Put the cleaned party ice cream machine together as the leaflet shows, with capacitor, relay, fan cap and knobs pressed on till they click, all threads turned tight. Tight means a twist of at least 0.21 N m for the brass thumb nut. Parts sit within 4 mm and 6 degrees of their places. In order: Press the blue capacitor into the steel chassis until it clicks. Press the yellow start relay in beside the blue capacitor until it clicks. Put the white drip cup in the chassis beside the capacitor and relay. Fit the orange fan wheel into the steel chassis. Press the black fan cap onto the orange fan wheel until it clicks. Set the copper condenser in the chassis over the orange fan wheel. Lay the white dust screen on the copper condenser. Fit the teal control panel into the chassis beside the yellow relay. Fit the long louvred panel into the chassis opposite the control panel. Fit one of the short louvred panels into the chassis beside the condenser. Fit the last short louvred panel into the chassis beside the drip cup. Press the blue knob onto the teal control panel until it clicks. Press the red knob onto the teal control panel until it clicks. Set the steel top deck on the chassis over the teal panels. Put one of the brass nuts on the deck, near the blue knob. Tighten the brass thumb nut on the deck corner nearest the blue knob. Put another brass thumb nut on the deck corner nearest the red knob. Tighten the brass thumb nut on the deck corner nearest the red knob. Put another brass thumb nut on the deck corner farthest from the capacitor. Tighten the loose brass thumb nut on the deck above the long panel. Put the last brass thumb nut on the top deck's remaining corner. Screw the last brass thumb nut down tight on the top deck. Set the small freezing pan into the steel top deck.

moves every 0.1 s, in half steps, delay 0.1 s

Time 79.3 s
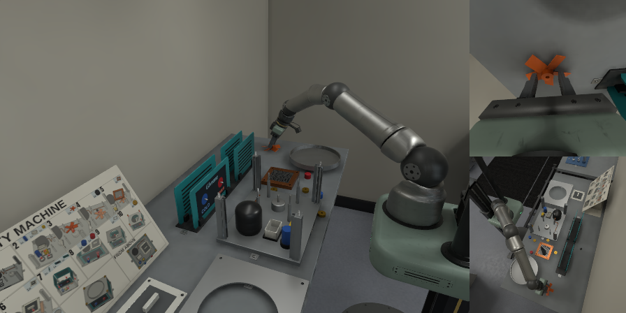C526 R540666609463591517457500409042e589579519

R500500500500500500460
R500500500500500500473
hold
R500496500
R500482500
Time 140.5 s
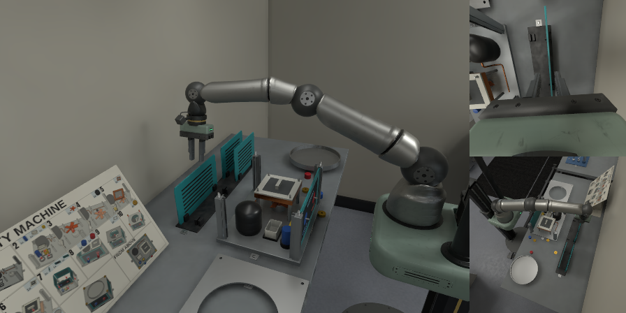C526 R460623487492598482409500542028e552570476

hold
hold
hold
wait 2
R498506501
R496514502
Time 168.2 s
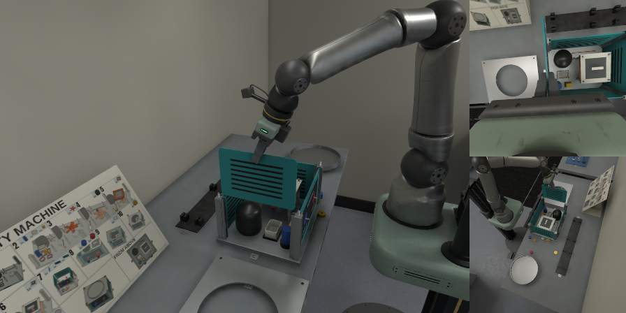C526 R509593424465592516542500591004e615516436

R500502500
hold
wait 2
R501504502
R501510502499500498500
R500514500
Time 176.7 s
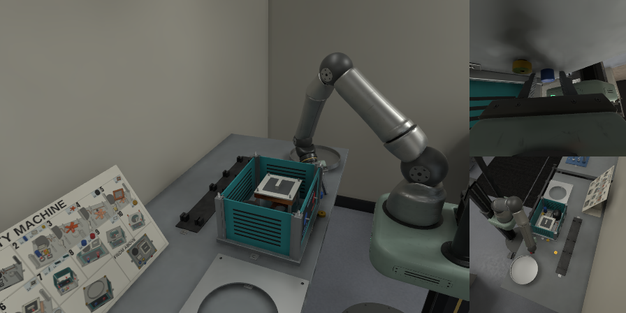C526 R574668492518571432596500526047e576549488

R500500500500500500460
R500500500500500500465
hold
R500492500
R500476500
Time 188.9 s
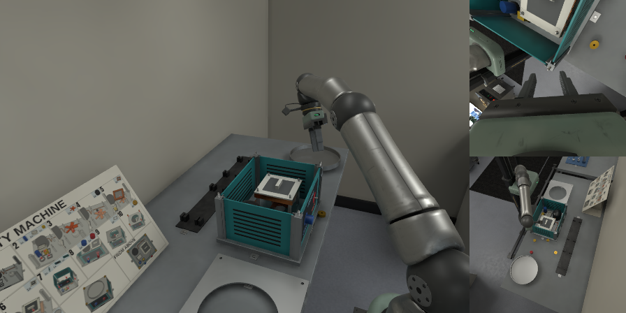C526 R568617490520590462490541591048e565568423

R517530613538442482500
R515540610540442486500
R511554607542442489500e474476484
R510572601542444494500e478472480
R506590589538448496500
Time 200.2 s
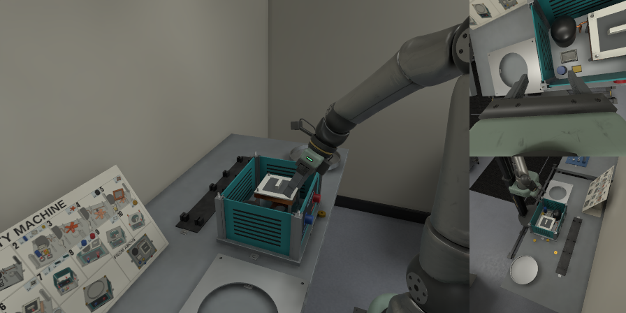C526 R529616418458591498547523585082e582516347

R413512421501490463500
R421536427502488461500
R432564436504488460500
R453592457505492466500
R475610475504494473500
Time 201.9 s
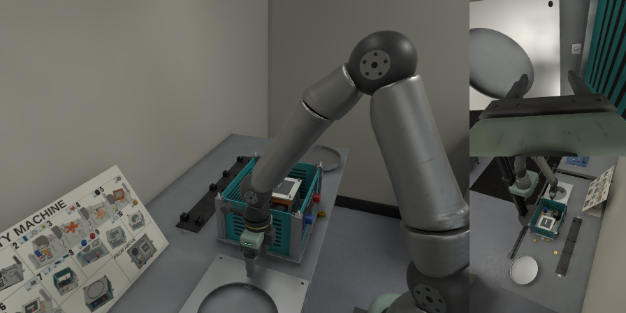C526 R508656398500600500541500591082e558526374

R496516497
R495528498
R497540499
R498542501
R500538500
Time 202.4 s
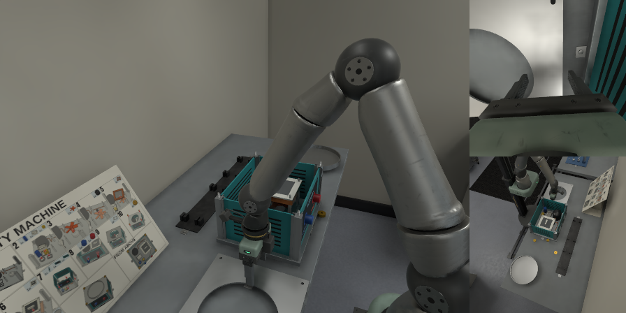C526 R507665397500600500541500591082e552530379

R500526500
R500516500
R502508499
hold
hold
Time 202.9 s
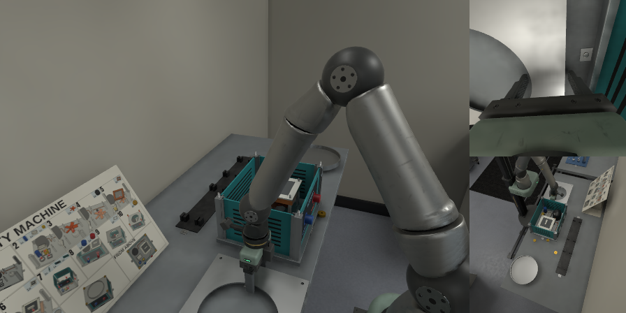C526 R508669397500600500541500591082e549532380

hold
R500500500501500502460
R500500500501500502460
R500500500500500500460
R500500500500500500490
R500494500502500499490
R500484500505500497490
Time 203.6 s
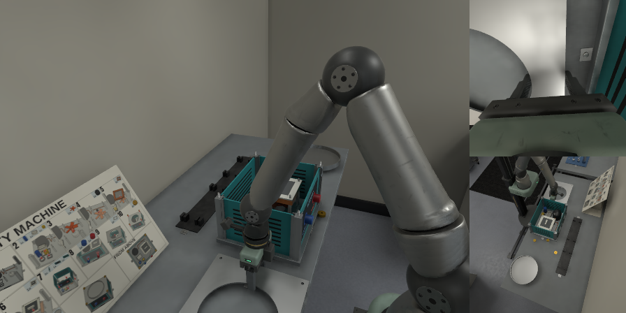C526 R508669397500600500541500591067e549532380

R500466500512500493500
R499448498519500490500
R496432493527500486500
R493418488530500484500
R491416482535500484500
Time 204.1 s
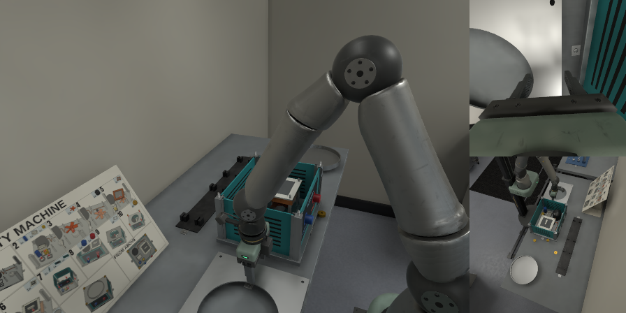C526 R507658397507599515541483590068e550526366

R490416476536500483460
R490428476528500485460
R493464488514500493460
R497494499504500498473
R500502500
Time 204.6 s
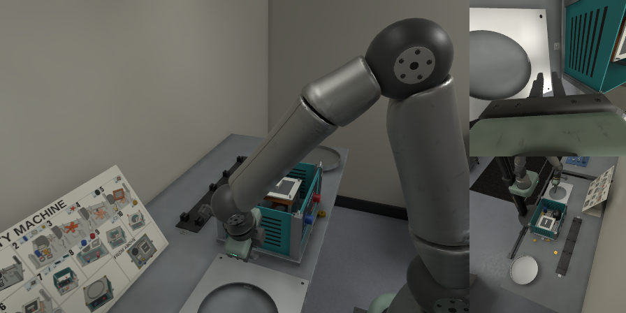C526 R505639392518590540537456582017e555521352

hold
R500500500500500500540
R501500502500500500540
R500500500500500500540
R500500500500500500540
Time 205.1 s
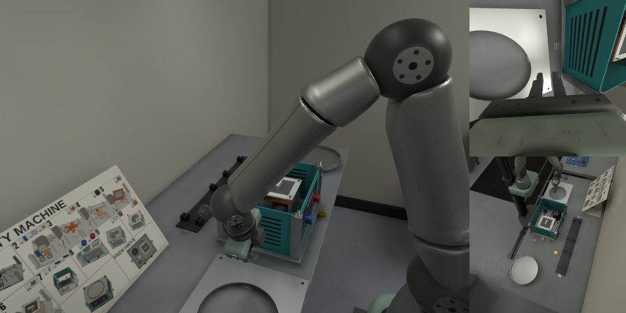C526 R505639392518590540537456582043e555521352

R500500500500500500539
hold
hold
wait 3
R502510504495500503500
R505520509486500507500
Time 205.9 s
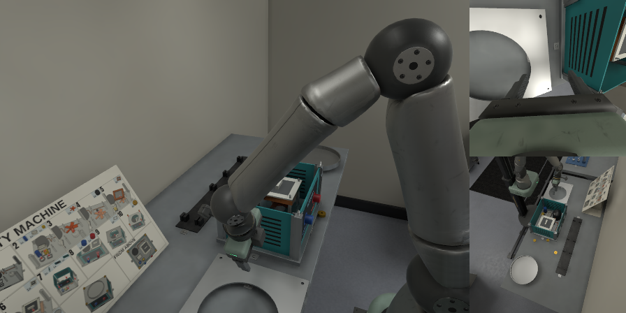C526 R505639392517590540537456582082e555521352

R507530514474500511500
R509538518463500515500
R509544520456500519500
R508544519458500520500
R505540513472500515500
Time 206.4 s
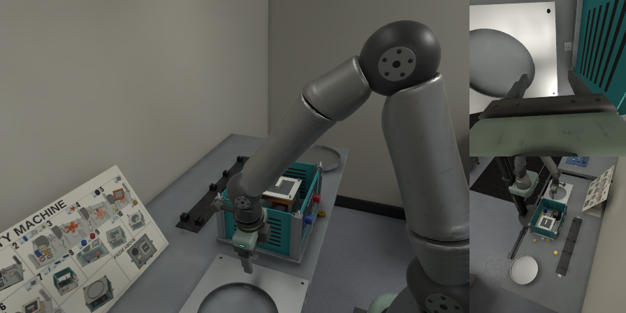C526 R507649396505599510541489591082e556523364

R503534505487500509500
R501526502
R501516502
R500506500500500500500
hold
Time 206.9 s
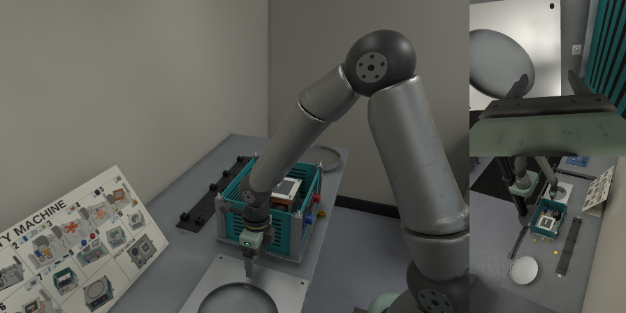C526 R508656398500600500541500591082e555525370

hold
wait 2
R500508500
R500516500
R500528500
R500538500
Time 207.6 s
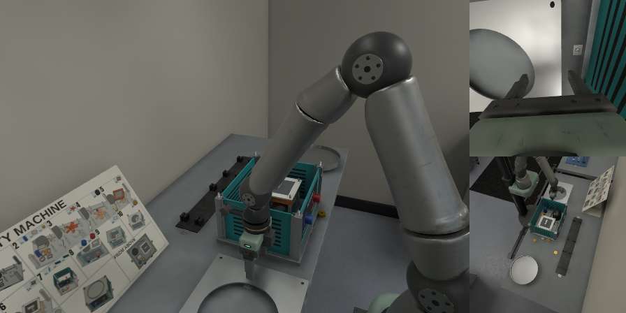C526 R508659397500600500541500591082e552527372

R500542500
R500538500
R500528500
R499516498
R500506500
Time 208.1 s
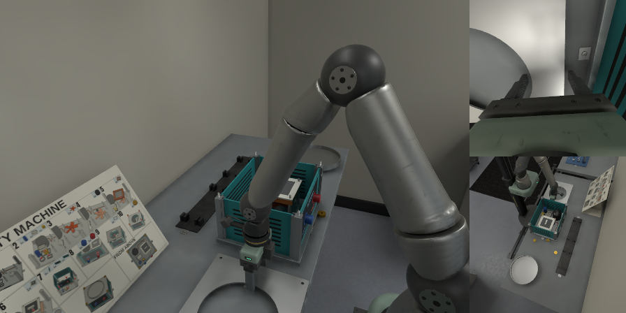C526 R508668397500600500541500591082e546531376

R502502499
hold
R500500500
R500500500500500500460
R500500500500500500460
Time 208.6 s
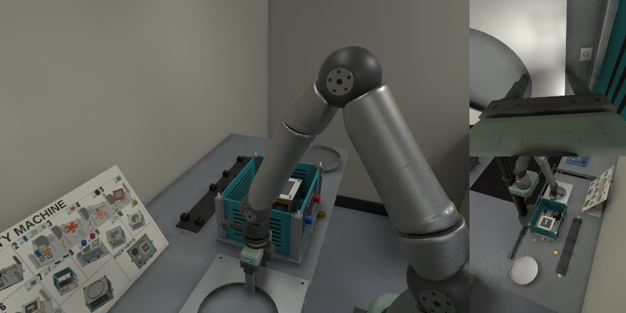C526 R508669397500600500541500591077e546531376

R500500500498500501460
R500500500500500500490
R500500500500500500490
R500500500500500500490
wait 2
R500498500
R500490500504500498500
R498478501509500495500
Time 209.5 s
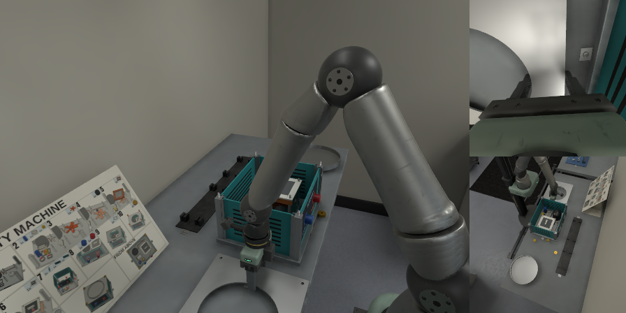C526 R508669397500600500541500591067e546531375

R497458499516500492500
R498440496524500490500
R495428491529500487500
R493424486531500486500
R490420481530500484500
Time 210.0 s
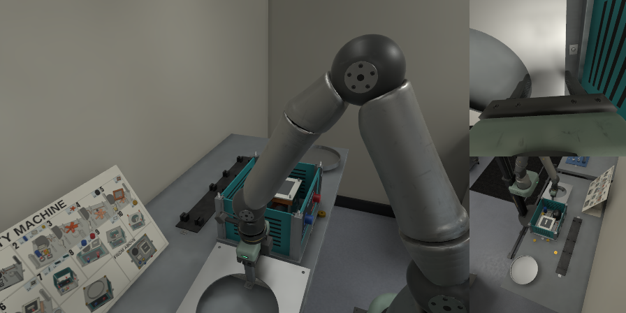C526 R507654396509597521540477589068e549524356

R488420477530500484500
R485418472527500488500
R484420465526500489500
R482424462523500488500
R481428460523498488500
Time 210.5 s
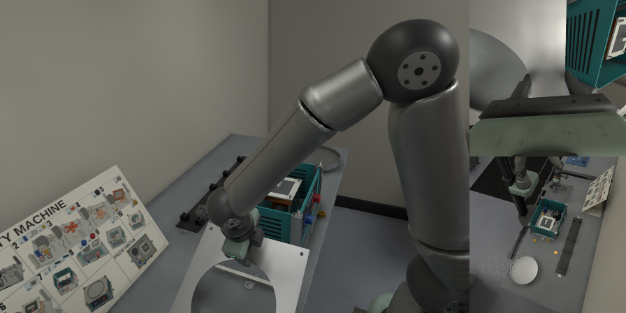C526 R504634390521586547536448578067e554520346

R484432465518500491500
R488440473512500493500
R492456484
R497472495
R500484500
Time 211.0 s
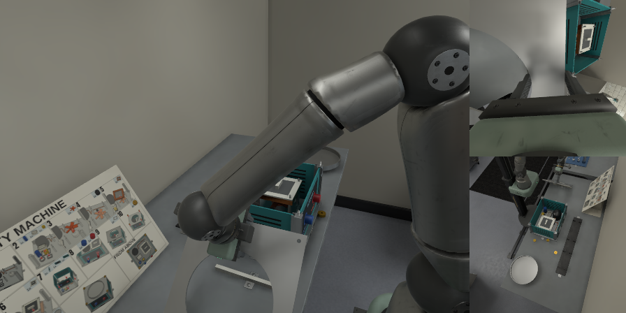C526 R501617382528574561530433568067e557519341

hold
hold
hold
R501488502
R503476510495500503500
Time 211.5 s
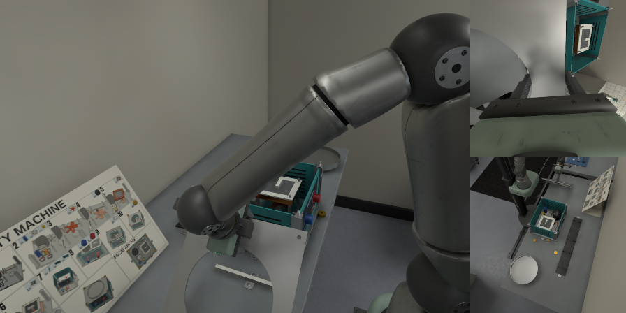C526 R501615382528574561530433568067e558519341

R513470534
R523468560
R528466578497502504500
R530464583
R532460587
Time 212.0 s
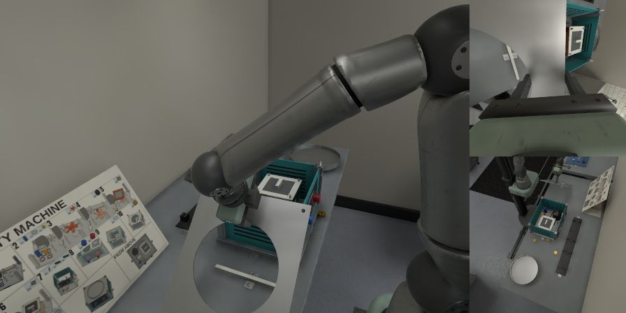C526 R506608397527575560531434569067e565517343

R532460587495500503500
R531460588
R532460587497502504500
R531460585497502504500
R531462585
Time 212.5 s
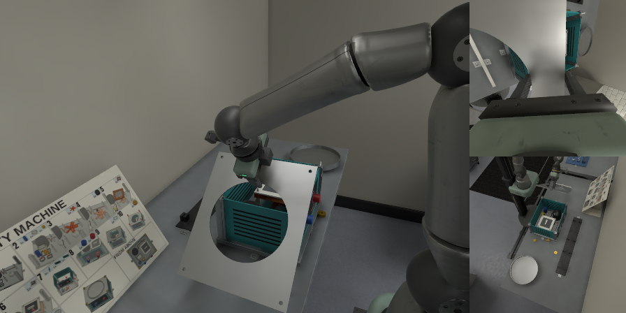C526 R515596424527577558532436570067e571516347

R532462587496502502500
R531460588496502505500
R531460588
R532462587
R531462585496500502500
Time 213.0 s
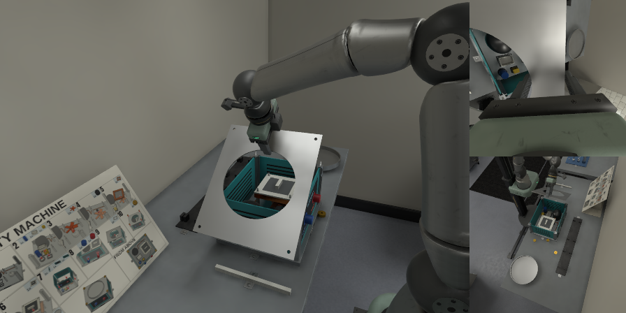C526 R524586449526578557533438571067e568517352

R531462585
R531462585
R529466577499502503500
R521480557
R512496536
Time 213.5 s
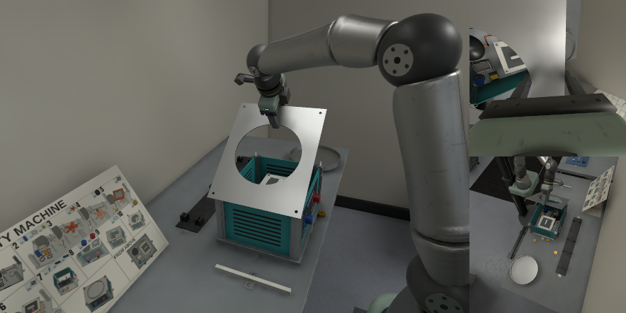C526 R531578470526579555534439572067e563520360

R506506515496500502500
R502510504
hold
R500500496
R500498496
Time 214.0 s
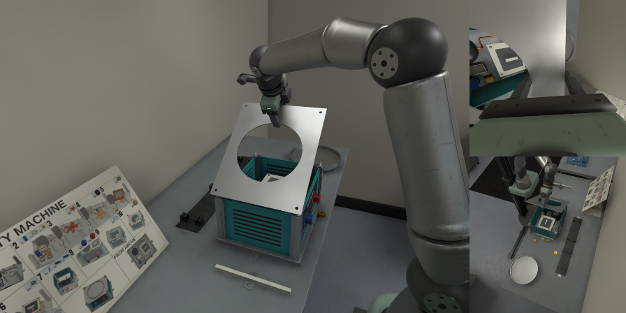C526 R532579474526579555534439572067e561521363

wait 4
R500498496
hold
hold
hold
R501496497498498501500
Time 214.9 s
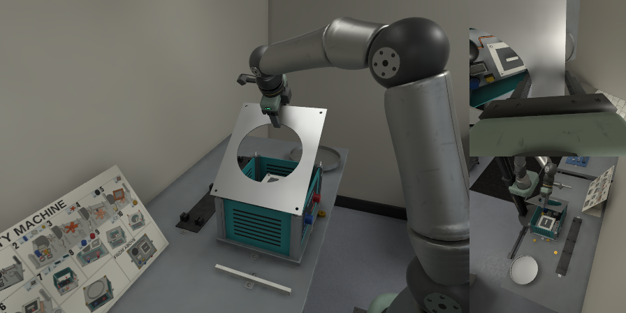C526 R532580473526579555534439572067e561521363

R501496497500498500500
R501496497503500501500
R499498498503500501500
R501498497500500500500
R501498497499500498500
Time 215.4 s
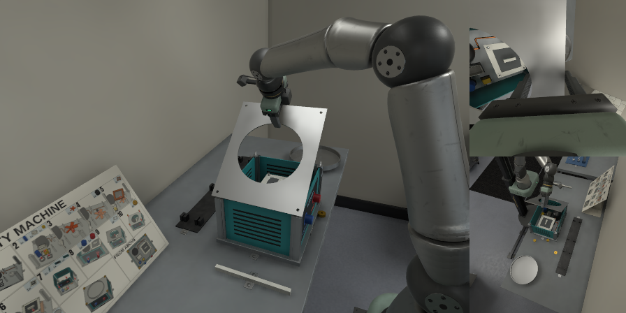C526 R532579473526576559532436569067e562520361

R501502502
R504508507496500502500
R510526519488500507500
R516544530481502510500
R517560536473502514500
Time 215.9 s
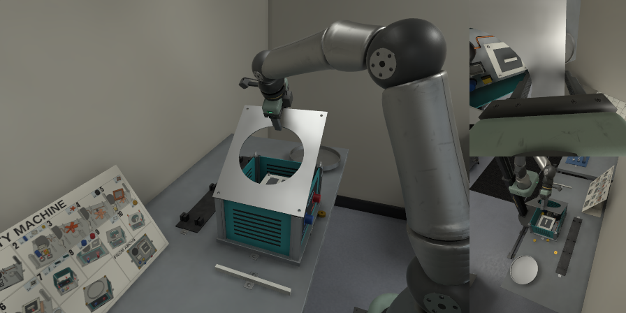C526 R534584476524580554533441573067e561521364

R519568535472500515500
R517570532472500515500
R513568525475500513500
R510564519476500510500
R508562516478500509500
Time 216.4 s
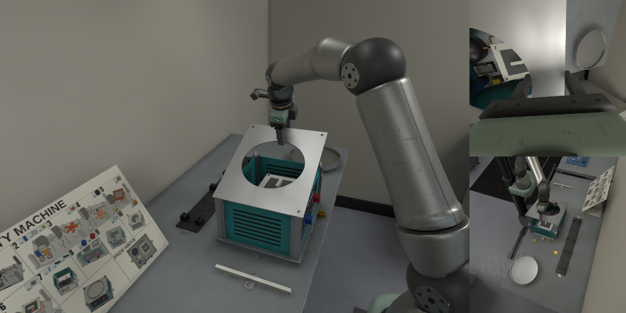C526 R538605485512595528540469586067e557530384

R507558512481500510500
R505552509482500509500
R505546504484500508500
R502544504486500507500
R501534502489500506500
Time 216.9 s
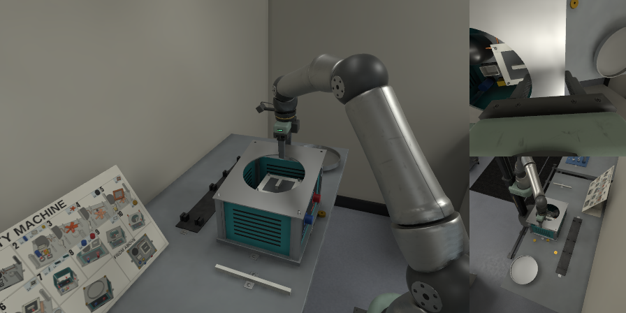C526 R539619488505599512542487590067e558537394

R501524502493500504500
R500512500
R500502500504500498500
hold
hold
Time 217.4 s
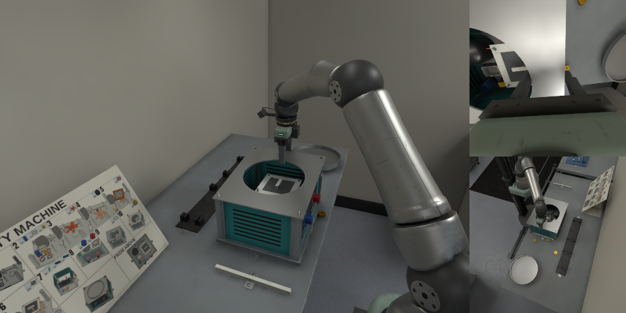C526 R539623488502600507542492591067e558540399

R500506500502500499500
R500514500498500501500
R499516503498500501500
R501512502498500501500
R501506502
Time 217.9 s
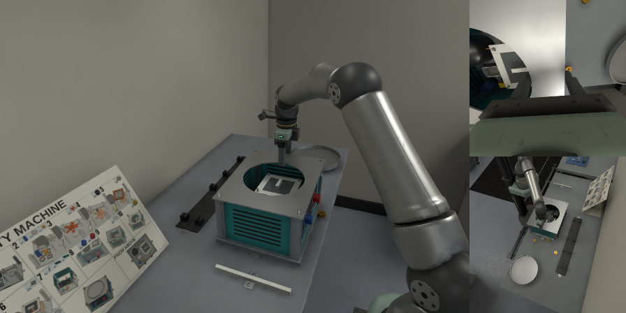C526 R539627488501600504542496591067e559542401

hold
hold
R501498502505500497500
hold
R501502502502500499500
R501510502500500500500
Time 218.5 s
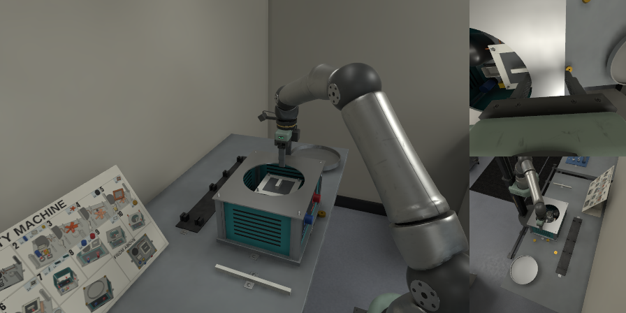C526 R539627488501600504542496591067e559542401

R500512500498500501500
R500510500
R500504500502500499500
R501502502502500499500
hold
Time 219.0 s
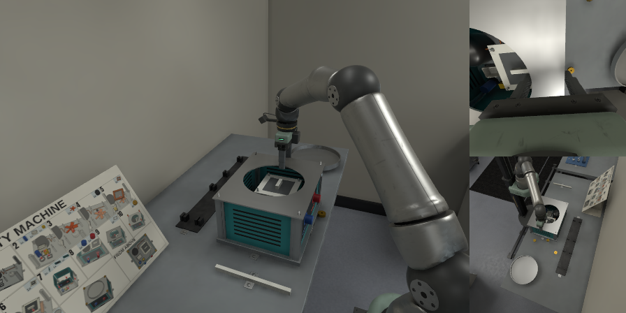C526 R539629488500600502542499591067e559543403

hold
R500504500500500500513
hold
hold
hold
R500494500
